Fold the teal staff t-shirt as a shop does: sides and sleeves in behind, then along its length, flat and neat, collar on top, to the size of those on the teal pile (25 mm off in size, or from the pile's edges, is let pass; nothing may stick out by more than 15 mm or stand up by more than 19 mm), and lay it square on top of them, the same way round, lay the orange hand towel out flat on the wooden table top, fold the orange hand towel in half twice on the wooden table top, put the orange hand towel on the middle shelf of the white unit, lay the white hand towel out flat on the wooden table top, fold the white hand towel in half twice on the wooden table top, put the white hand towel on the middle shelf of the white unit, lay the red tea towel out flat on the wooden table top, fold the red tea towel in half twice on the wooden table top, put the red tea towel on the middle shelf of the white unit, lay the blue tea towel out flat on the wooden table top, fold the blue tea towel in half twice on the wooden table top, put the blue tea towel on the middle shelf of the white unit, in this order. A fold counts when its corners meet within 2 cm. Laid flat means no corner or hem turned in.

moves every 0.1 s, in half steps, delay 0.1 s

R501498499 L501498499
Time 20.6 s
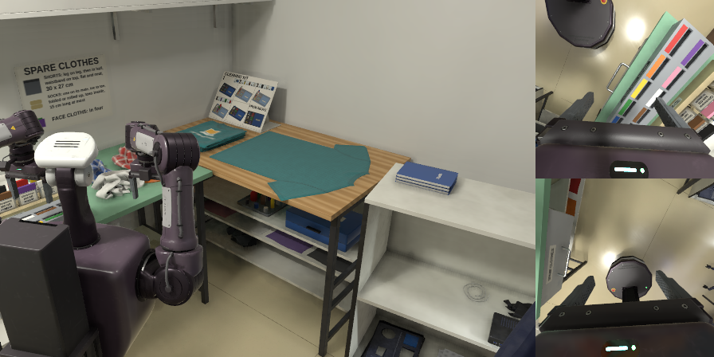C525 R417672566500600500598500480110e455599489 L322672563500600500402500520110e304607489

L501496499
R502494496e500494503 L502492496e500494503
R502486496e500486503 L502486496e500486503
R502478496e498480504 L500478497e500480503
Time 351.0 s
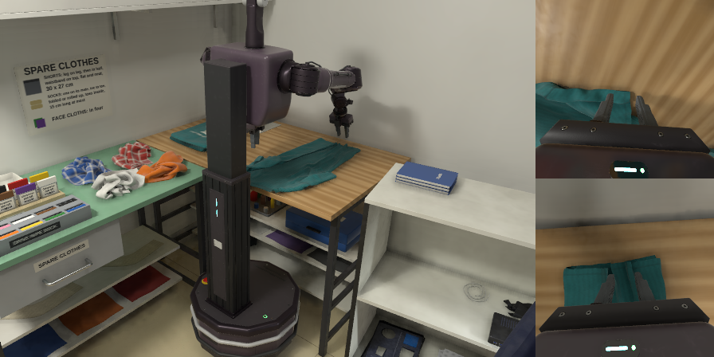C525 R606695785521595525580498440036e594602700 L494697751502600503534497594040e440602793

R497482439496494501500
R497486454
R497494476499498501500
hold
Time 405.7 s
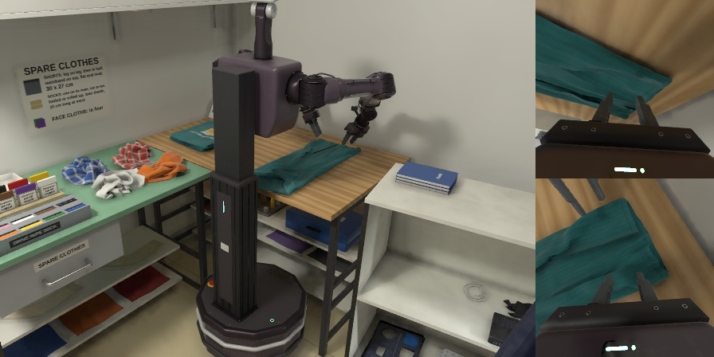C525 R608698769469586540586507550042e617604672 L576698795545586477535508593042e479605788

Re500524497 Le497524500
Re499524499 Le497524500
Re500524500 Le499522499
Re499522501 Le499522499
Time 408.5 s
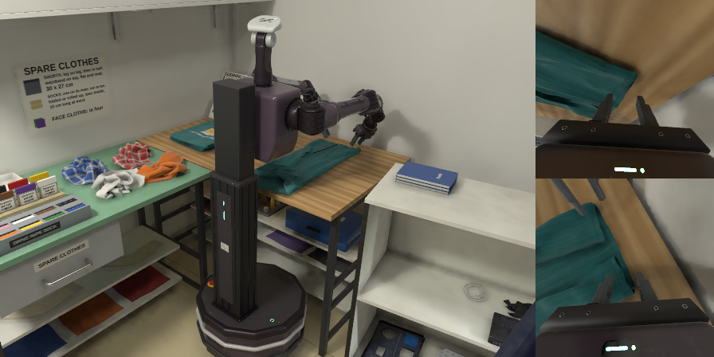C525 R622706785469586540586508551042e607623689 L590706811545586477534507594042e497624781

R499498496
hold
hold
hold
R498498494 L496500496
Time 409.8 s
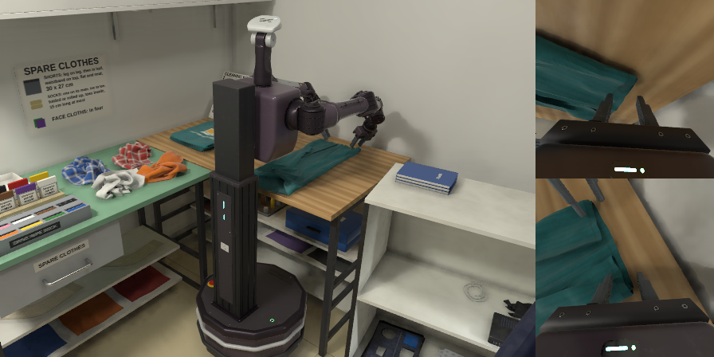C525 R622710786469586540586508551045e605626691 L591710811545586477534507594045e499626780

R497516497 L497516497
R498514494 L496512496
R497510497 L497510497
R497506497 L497506497
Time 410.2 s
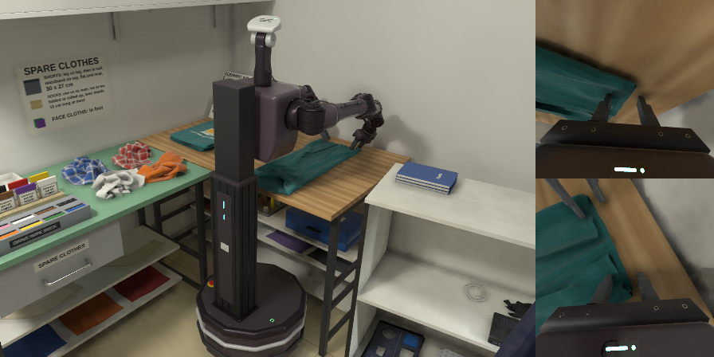C525 R622713786469586540586507551045e605628692 L591713811545586477534507594045e499629780

L497504497
R499502496
hold
hold
R495502494500500500493 L496504493500500500493
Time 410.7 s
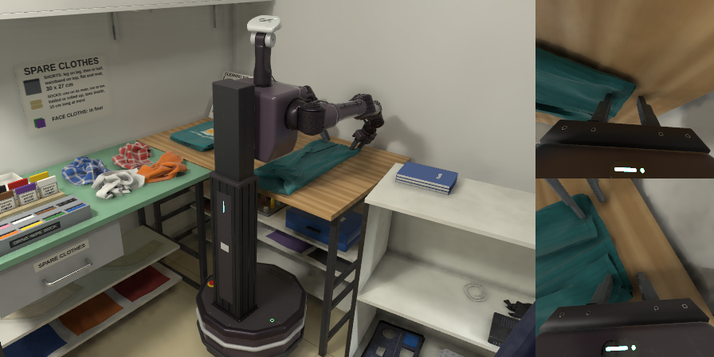C525 R622713786469586540586507551045e605629692 L591713811545586477534507594045e500629780

R492502494500500500487 L495504491500500500487
R491502492 L494502490
R489500491499498499481 L492502488500500500481
R491500492 L495502488
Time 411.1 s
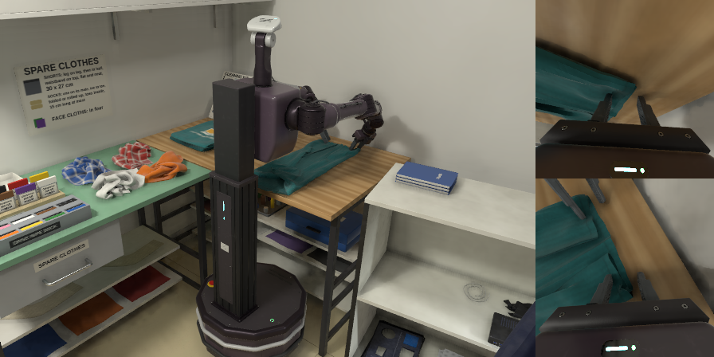C525 R621713785469586540586507551041e606628690 L591713810546586477534507594044e498628781

R493502493500500500486 L495502488500500500475
R493502493 L495502488
R493502493500502500491 L494502490501500501469
R491502492 L493502493501500501500
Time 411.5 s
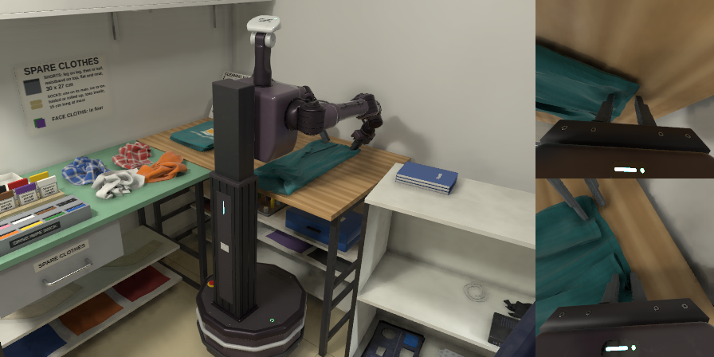C525 R620713785469586540586507551013e607628689 L590713808546586476535507594022e496628782

R493502493499500499494 L493504493500500500492
R492502494499500499495 L495504491500500500494
R492502494 L493504493
R493502493499500501500
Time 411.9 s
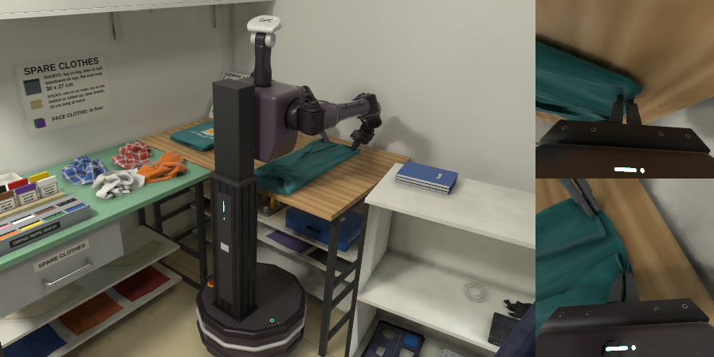C525 R619713784470586540586507551004e608627688 L590713807546586477535507594005e495628782

hold
hold
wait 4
R496494496 L495496494
R495484494 L493486493
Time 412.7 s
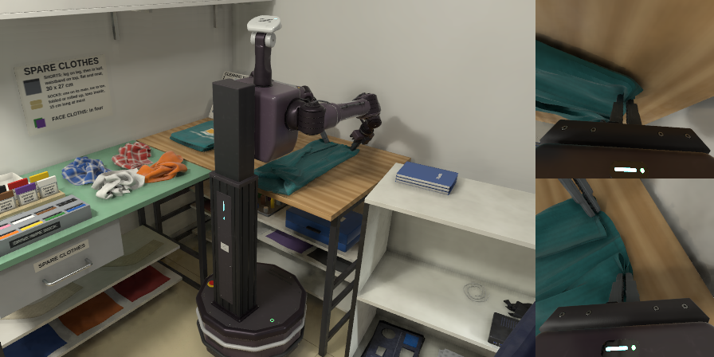C525 R618713784469586540586507551004e608627687 L589712807546586477535507594005e494627783

R492470491 L492472494500500503495
R491460490 L492460491
R491454487 L491454487500500500500
R490454485 L488454487e486472505
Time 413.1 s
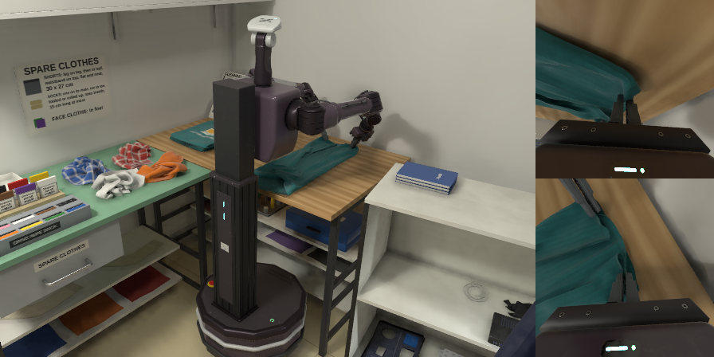C525 R617706782469586540586508551004e610622684 L588706806545586477535507594004e491623784

R487454485e508470485 L485454486
R485450484 L484450485
R486446481 L486446481
R483444478 L483446478
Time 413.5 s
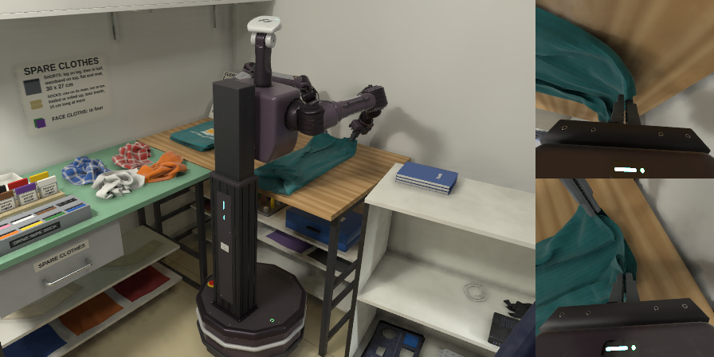C525 R614694779469586540586507551004e613614678 L585694802545586477534507594003e485616785

R480442475 L482442476
R477442475 L479442473
R479444473 L476444473
R478446472 L478444472
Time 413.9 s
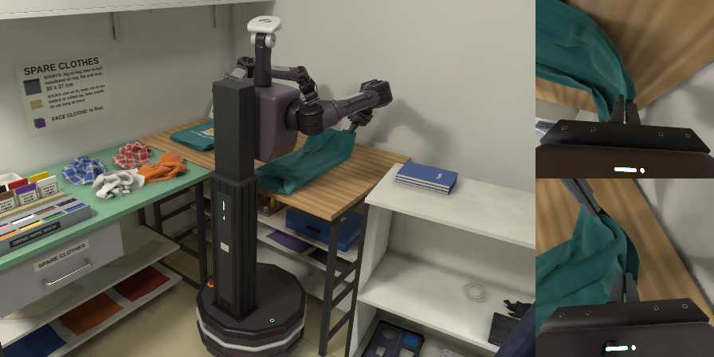C525 R611683774469586540586507551004e615608671 L582683798545586477534507594003e478610786

R478448472 L478448472501500499500
R476450470501500499500e503474470 L476450470e470476497
R475452469503500497500 L475452469501502499500
R474454467503500497500 L474452467503502497500
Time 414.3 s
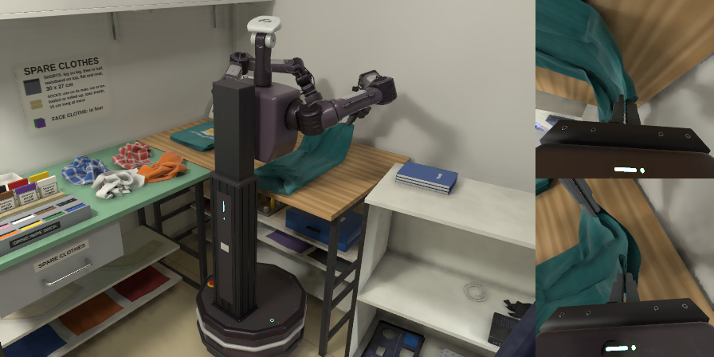C525 R606672768470586541586506551004e616603662 L577672792546586478534506594003e470604786

R472454466503498497500 L472456466503500497500
R471456467503498497500 L471456464503500497500
R469458466503500497500 L470458463503500497500
R470460463504500499500 L471460464503500497500
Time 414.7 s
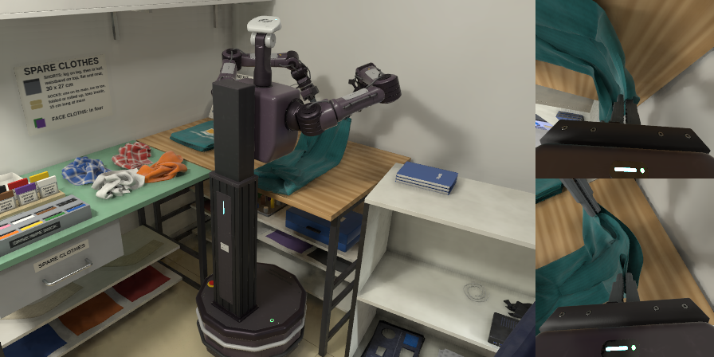C525 R600662761472586543586503551004e617600653 L571662785548585480535503594003e461602785

R475466469 L476468470
R482478476501500499500 L480478478501500499500
R489490488 L489488488
hold
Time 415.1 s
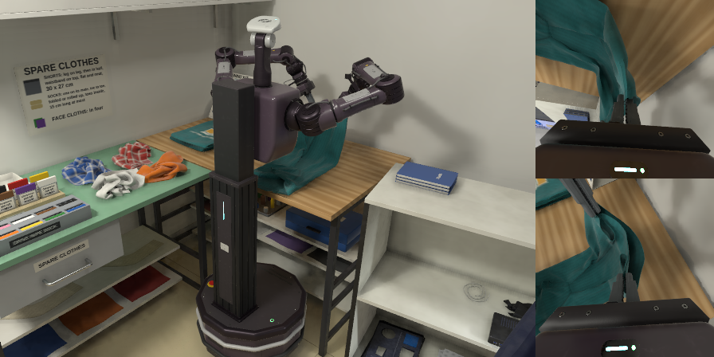C525 R595656755473585545586501551004e618599648 L566656779549585481535501594003e456601785

hold
hold
hold
hold
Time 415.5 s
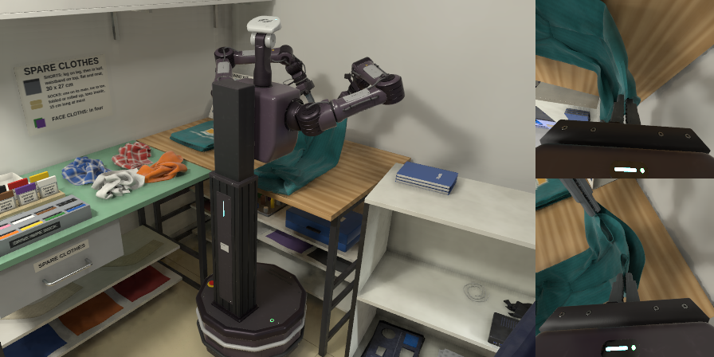C525 R595656755473585544586501551004e618599648 L566656779549585481535501594003e456601785

R499496499
L499498499
R497498500
hold
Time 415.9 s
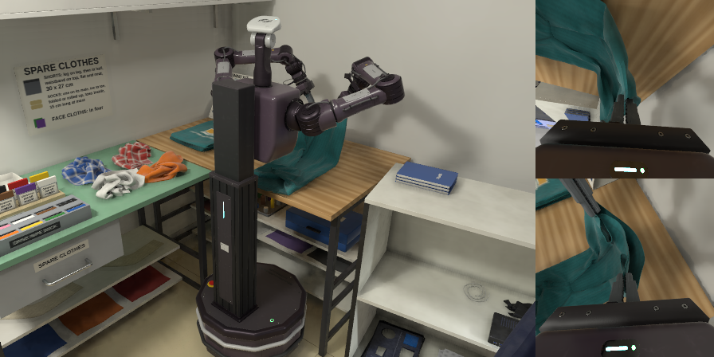C525 R595656755473585544586501551004e617599648 L566656779549585481535501594003e456601785

hold
hold
hold
Re498492504 Le506492498
hold
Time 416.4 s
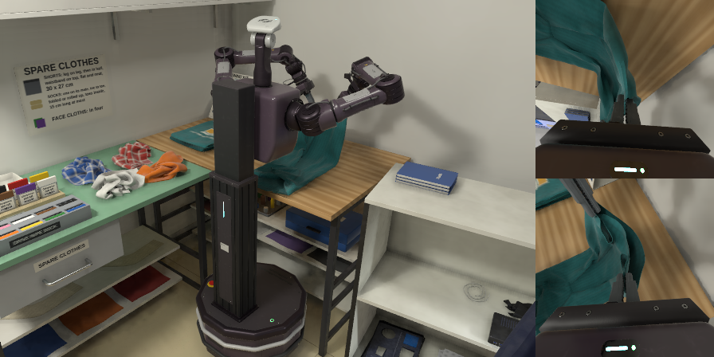C525 R595656755473585544586501551004e617599648 L566656779549585481535501594003e456600785

Re500492506 Le506492500
R499500499e502490506 L499500499e505490503
Re504486504 L499500499e507486505
Re505484506 Le505486506
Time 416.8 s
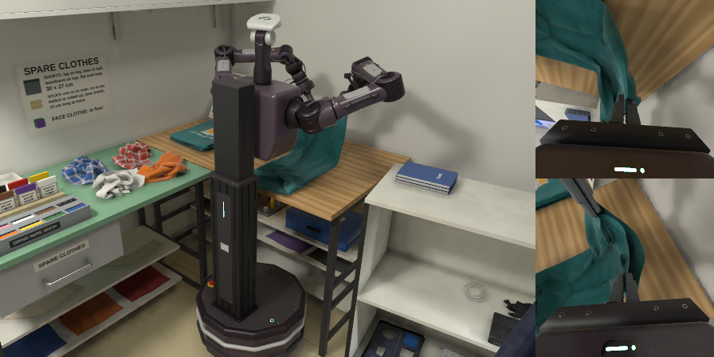C525 R595656755473585544586501551004e618596648 L566656779549585481535501594003e456598785

Re505482506 L499500499e505482506
Re505480506 Le507480505
Re504478507 Le507478505
Re504478507 Le507478505
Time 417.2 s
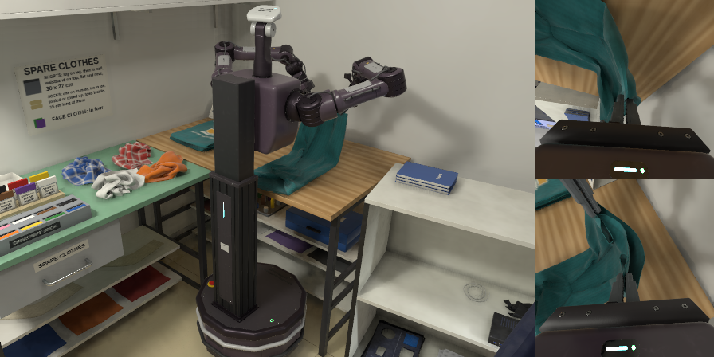C525 R595656756473585544586501551004e619592648 L566656779549585481535501594003e456593786

Re505478509 Le507478505
Re505478509 Le508478506
Re505476509 Le508476506
Re504474510 Le508474506
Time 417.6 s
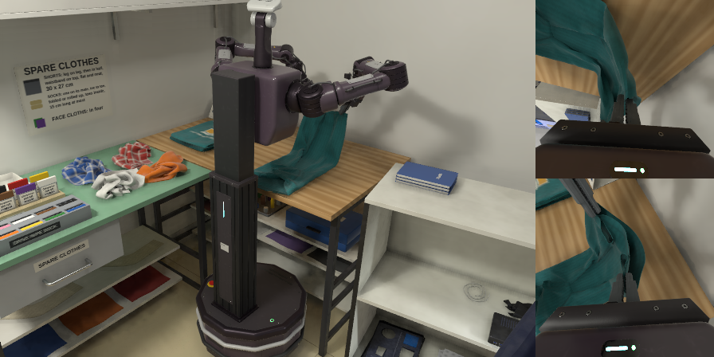C525 R595656755473585544586501551004e620586649 L566656779549585481535501594003e457588787

Re504474510 Le510474505
Re504476510 Le510476505
Re504478510 Le510480505
Re501482510 Le508482503
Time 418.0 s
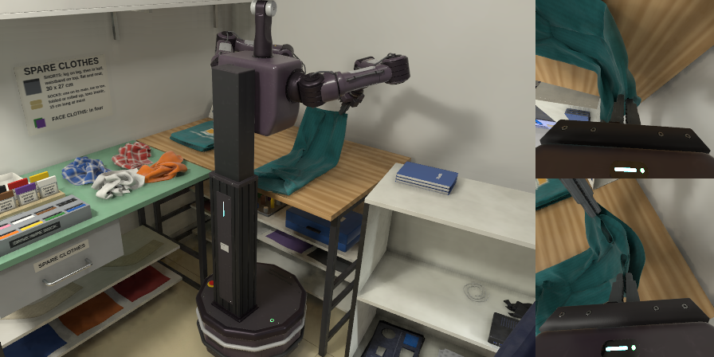C525 R595656755473585544586501551004e621580650 L566656779549585481535501594003e458582788

Re501486510 Le510484502
Re501488507 Le507486502
Re501488507 L499496499e507490502
R497496497 L497496497e507496502
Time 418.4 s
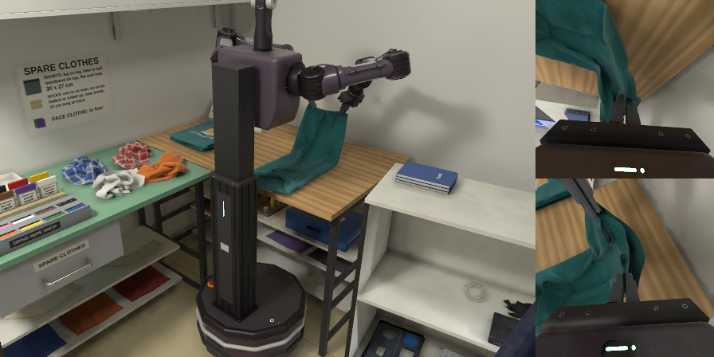C525 R595656755473585544586501551004e621577651 L566656779549585481535501594003e458579789

Le508498501
hold
L499498499
hold
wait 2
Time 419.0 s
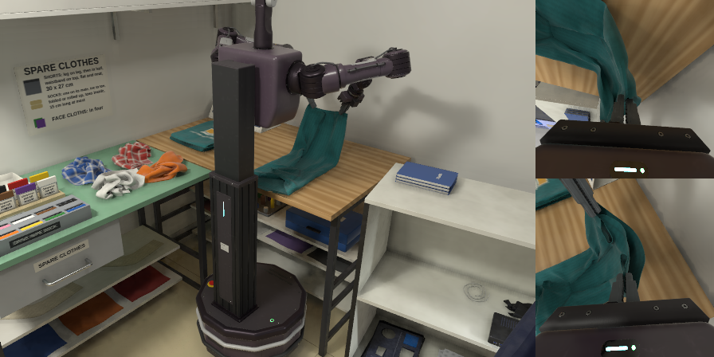C525 R595656755473585544586501551004e621577651 L566656779549585481535501594003e458579789

B496500500
B486500500
B473500500
B460500500
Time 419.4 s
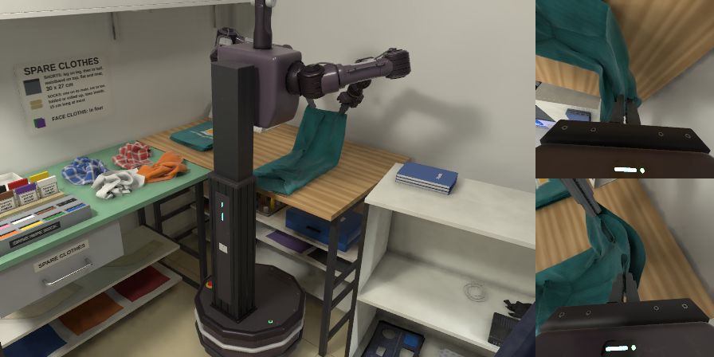C525 R591657750472585544586502551004e617577646 L562657773549585481535501594003e454579784

B450500500
B443499500
B439499500
B439500500
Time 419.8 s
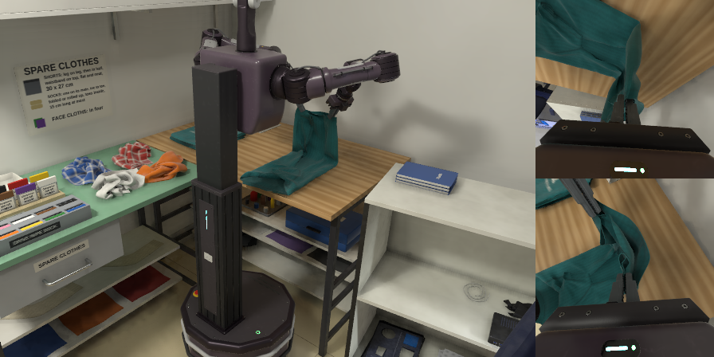C525 R573656729473585545586501551004e602577627 L545656752549585481535501594003e439579765

B442500500
B449499500
B458499500
B469500500
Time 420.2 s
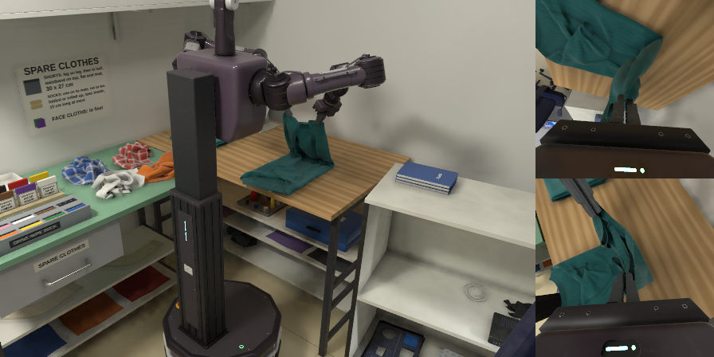C525 R561655714473585545586501551004e587577610 L532656737549585481535501594003e425579748

R504502502 B482500500
R503502503
hold
hold
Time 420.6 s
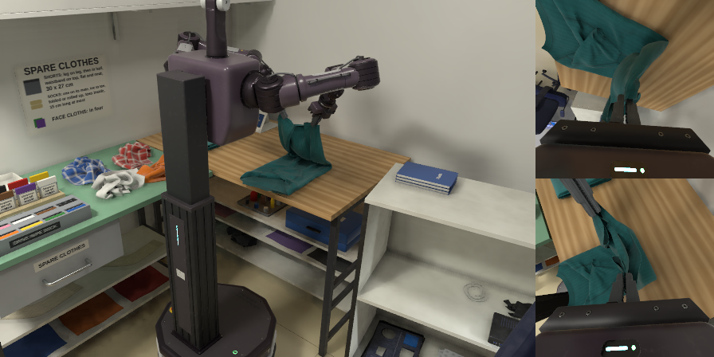C525 R559657712472585544586501551004e584577607 L530657735549585481535501594003e422579744

hold
hold
hold
hold
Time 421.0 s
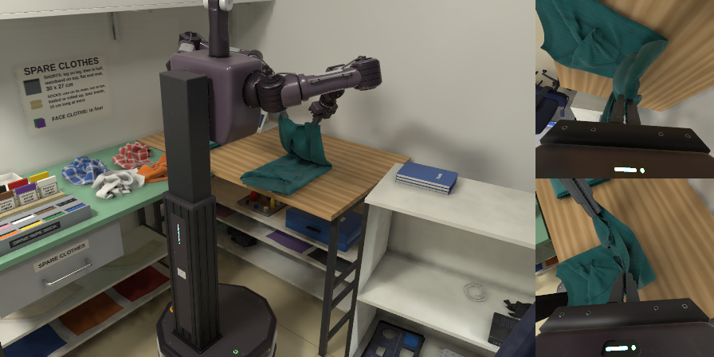C525 R558656711473585545586501551004e584577607 L529656734549585481535501594003e422579744

hold
hold
hold
hold
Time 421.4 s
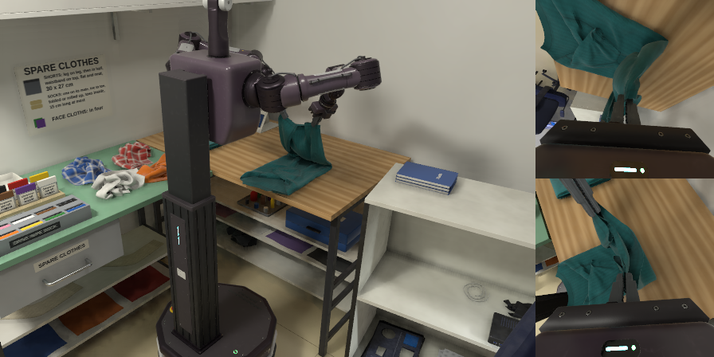C525 R559656711473585544586501551004e584577607 L530656735549585481535501594003e422579744

R491504490503500497500 L491504490503500497500
R486512481504500496500 L484512482504500496500
R479522473506500495500 L477522475506500495500
R474528467507500493500 L474528467507500493500
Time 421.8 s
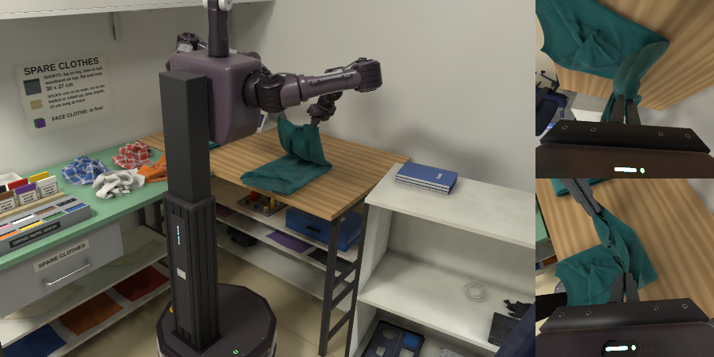C525 R555660707475584547586496551004e585579603 L526660730552584484535496594003e418581744

R472532466507500493500 L471532464509500495500
R471534464507500493500 L472532466509500495500
R472534466509500492500 L472534466507500493500
R472536466510500494500 L474534467509500492500
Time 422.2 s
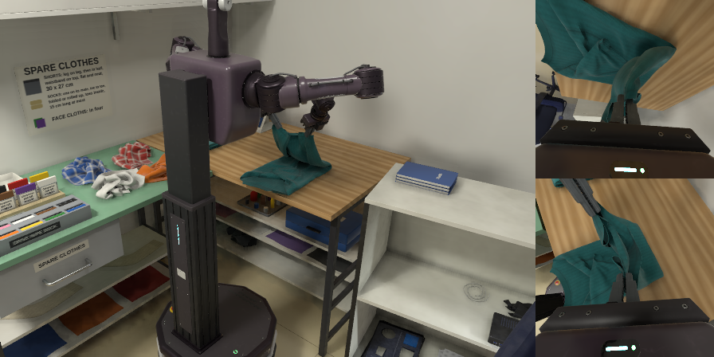C525 R549668700480583553586488551004e586583597 L520668723555583489535489593003e412585744

R474536467509500495500e501516480 L472536466507500493500e487516498
R475538466506500495500 L472536466507500493500
R474536467507500493500 L472538469507500493500
R474538467507500493500 L472540469506500495500
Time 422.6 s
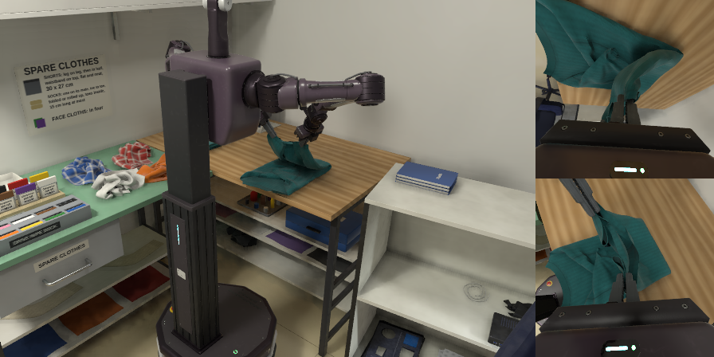C525 R544676693484580557585482550004e586588592 L515676716559580494534482592003e408589744

R474538467506500495500 L475538469506500495500
R474540467506500495500 L475538469507500493500
R475538469507500493500e499538477 L473538470507500493500
R475536469506500495500e496540477 L473536470507500493500
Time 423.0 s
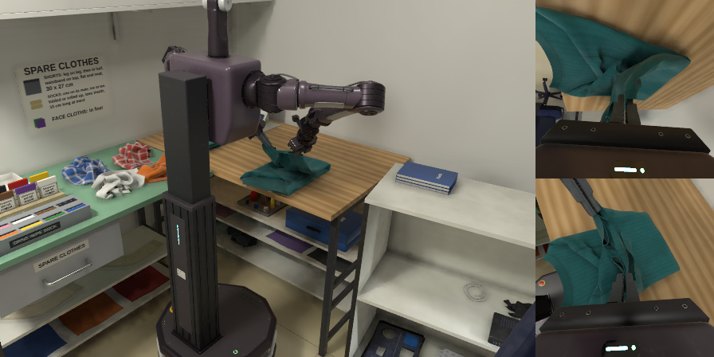C525 R539684687487578561584476549004e586595588 L510684710562578497533477591003e405595743

R476534470506500498500e494534481 L475534472506500495500
R476534473506500498500e494536481 L475534472504500496500e486536491
R476532473504500496500e494534484 L476532470504500496500e484538491
R476530473504500496500e492532485 L478530472e485536489
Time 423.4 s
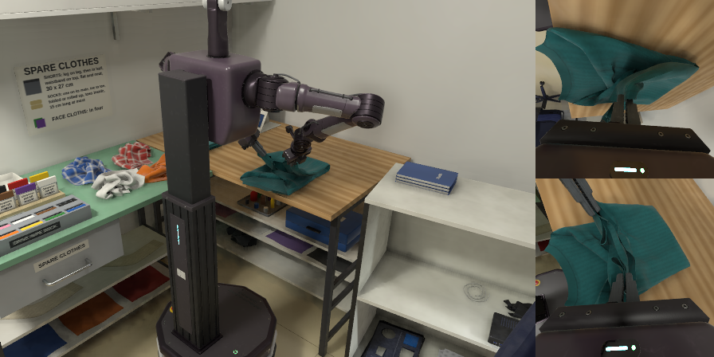C525 R534692681489576563583473548004e584602583 L505692704565576500532472591003e402603741

R478532472504500496500e491532484 L477530475503500497500e484536488
R479530473504500496500e492528488 L477530475504500496500
R481524479e495522491 L481524479504500496500
R487516485501500499500e495518494 L487516485e495518494
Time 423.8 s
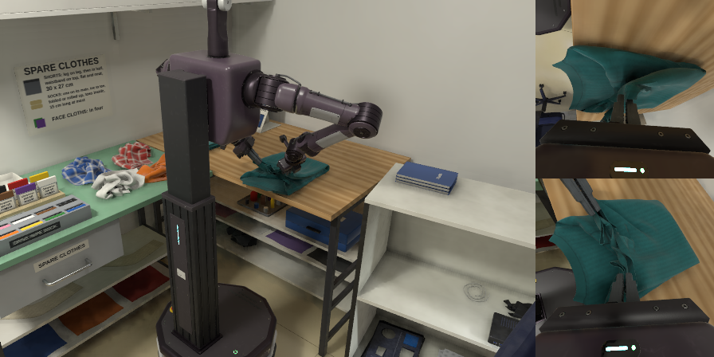C525 R529698675491575566583469547004e582608580 L500698699566575502532469590003e399609739

R493508493501500499500 L492508491e495512494
hold
hold
hold
hold
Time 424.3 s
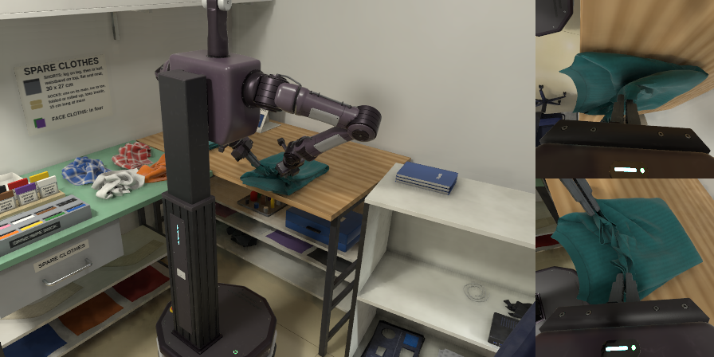C525 R529699675491575566583469547004e582609580 L500699698567575502532469590003e398611738

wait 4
R496504496499500501500 L495504494
R494510490497500503500 L489510491499500501500
R490514485496500504500 L485514486496500504500
R488518481496500504500 L481518485494500505500e493508495
R488518481494500505500 L481518485493500507500e492510494
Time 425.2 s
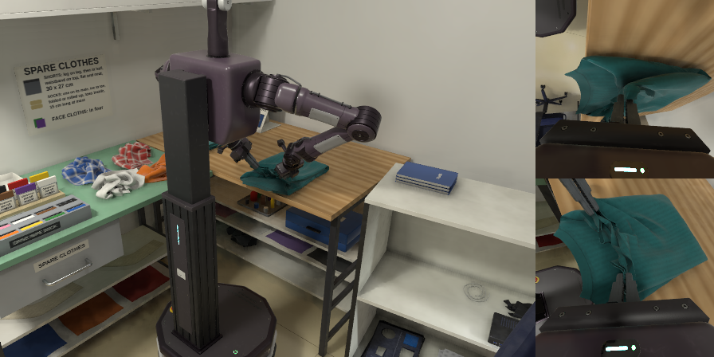C525 R527702673489576564583472548004e582610580 L497702696565576500532472590003e397612737

R488518481491500508500 L482518486491500508500e495506497
R488516484488500511500 L487518488490500509500e504502502
R491516487485500510500 L487516488487500512500e508500503
R494512490487500509500 L491510490488500511500
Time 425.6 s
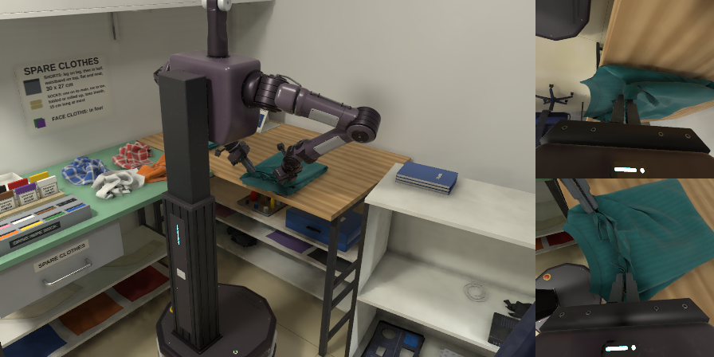C525 R525706669484580558585481549004e582610581 L494706693560580495534481592003e397613737

R493508493491500508518 L493508493491500508519
R489502488 L491502490
R487498485499500501500 L488498487499500501500
R488498487496500504500 L488500487496500504500
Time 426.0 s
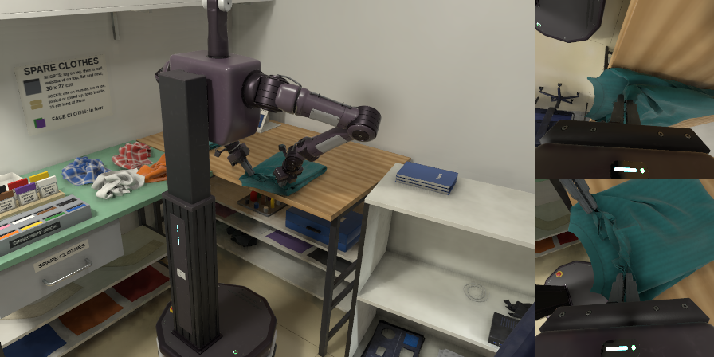C525 R524707667480582553586488550004e582610581 L492707692556582490534488593015e398613737

R493502493490500509500 L495502491490500509500
R496504496484500515500 L498502494482502513500
R495504494481500517500 L493504493479502516500
R491504487482500513500 L488504489484500515500
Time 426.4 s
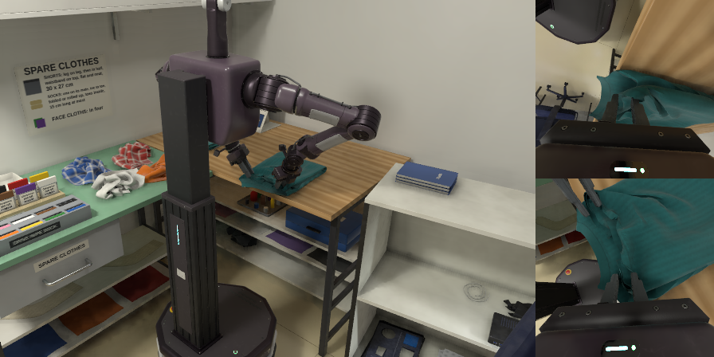C525 R522708665473585546586500551022e583609584 L491708690550585481536500593022e400612739

R488500484488500508500 L485502484491500511500
R483500481494500505500 L483500481494500505500
R480500478497498503500 L483500478496500504500
R480502478497500503500 L482500476497500503500
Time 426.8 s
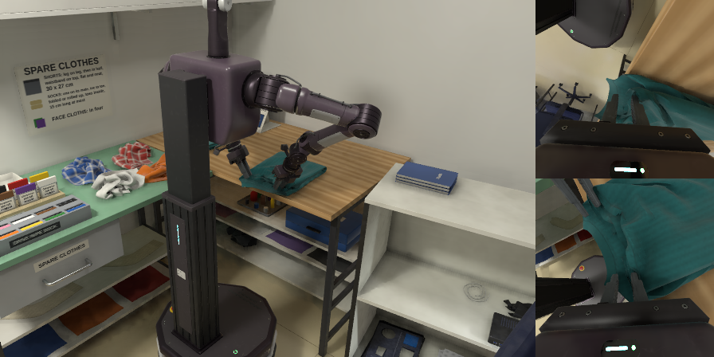C525 R519708662468586539586509550022e583610584 L488708687544586475535509593022e401612739

R481500479497500503503e500498500 L482500476499500501503
R483494478500500500500e499494493 L481494479
R484484479503500497508 L483486481501500499507
R483474481503500497500 L484474482503500497500
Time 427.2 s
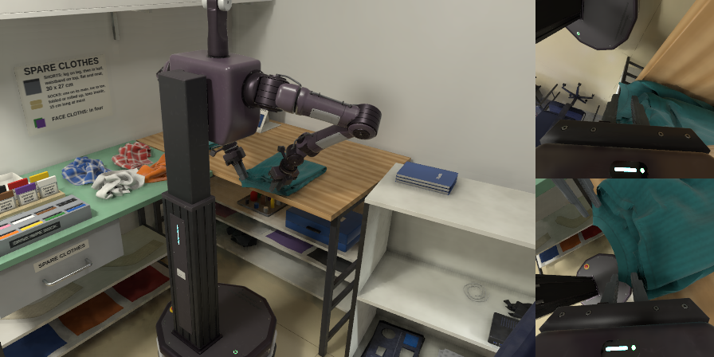C525 R515707657468586538586510550022e583609582 L484707681543587475535510593029e398612738

R485464484503500497519 L485464484504500496512
R495458491 L492458494
R503456500501500499530 L500456503501500499512
R511452506 L505452512500500500500
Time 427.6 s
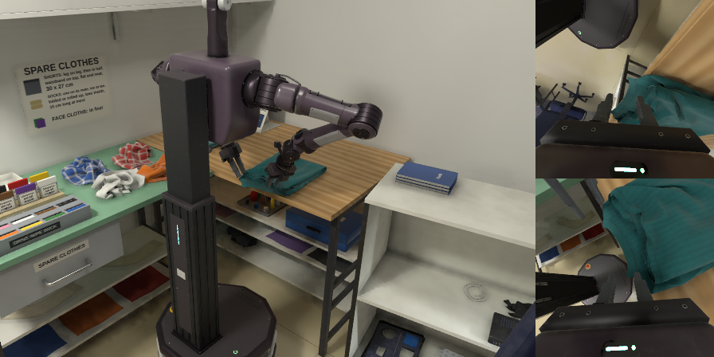C525 R514698655469586540586508551053e582605577 L482698680545586477535507593053e393608737

R516450509500500500507 L507450517499500501506e497470505
R515456511 L507456517
R514466509 L506466513
R507482505 L502482509
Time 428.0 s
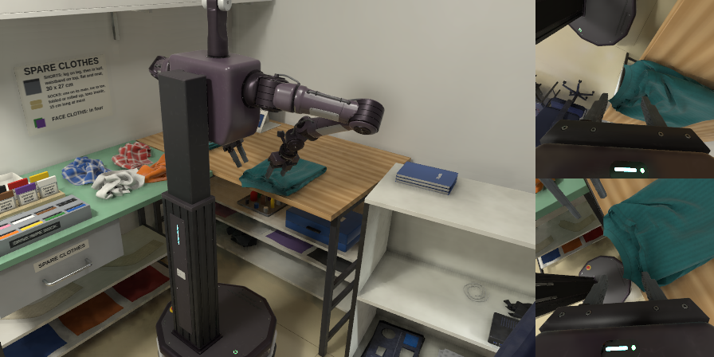C525 R517690657469586540586508550060e582601574 L484690683544586476535508593059e392603737

R501494501
hold
hold
hold
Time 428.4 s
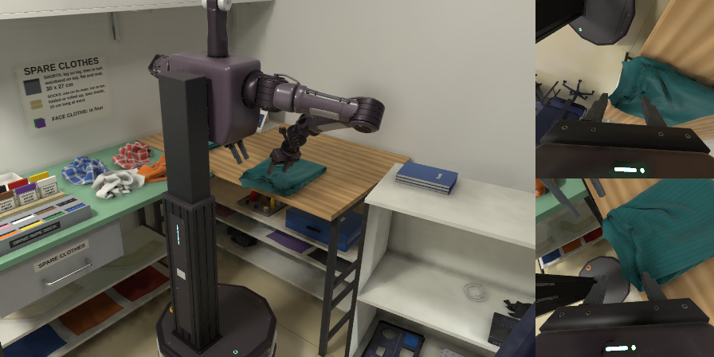C525 R518688658469586540586508551060e582601574 L484688684544586476535508593059e392602737

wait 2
L501500499
hold
L499500499
hold
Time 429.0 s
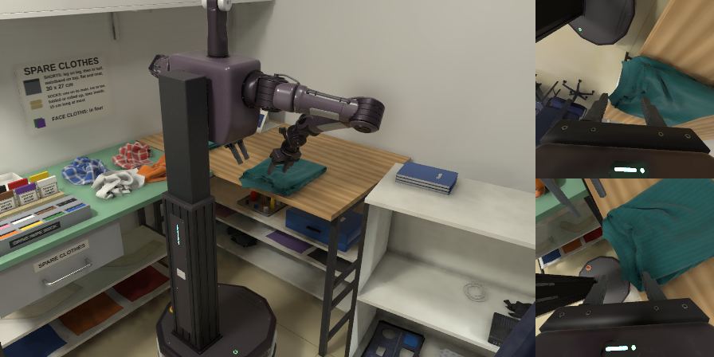C525 R518688658469586540586508551060e582601574 L484689684544586476535508593059e392603737

hold
R508500509500494497493 L508500509503506500494
R519502521498488494479 L519502521505512503480
R531506532495482491500e515490559 L529506533508518506500
R537512539494478490466 L536510540511522509467
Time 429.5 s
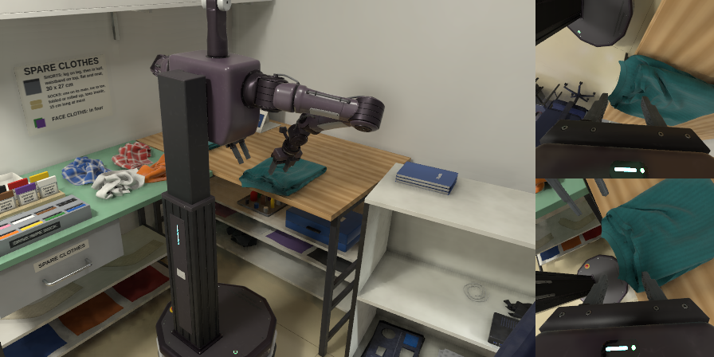C525 R520689661469588537583506556060e584600581 L487689687541588476541506591059e398602740

R537514539494476487500 L534516542512524508500
R533516535494474487462 L532516536512526508467
R529516530494474487500 L528516531512526508500
R528518529494476487500 L525518528511524509500e564494512
